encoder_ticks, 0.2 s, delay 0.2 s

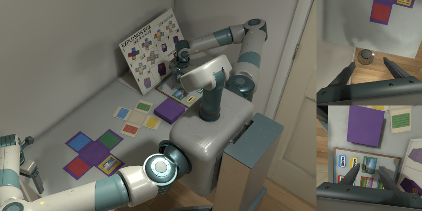R joints 88 73 -104 120 -99 76 -42, 470 -417 44, 0 0 -100, 100 1 0, 72. L joints 103 68 -111 103 -87 80 -36, 555 466 120, -1 0 -100, -94 -35 0, 110. Torso joints 690. Base. Camera -356 746 1431, 44 -52 -73, -77 -64 0
3046,2876,860,3415,918,2913,1570,72,3220,2817,784,3217,1056,2961,1641,110,690,0,0,2048

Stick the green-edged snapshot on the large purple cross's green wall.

3025,2865,836,3402,892,2872,1582,72,3217,2817,782,3217,1054,2957,1641,110,693,0,0,2048
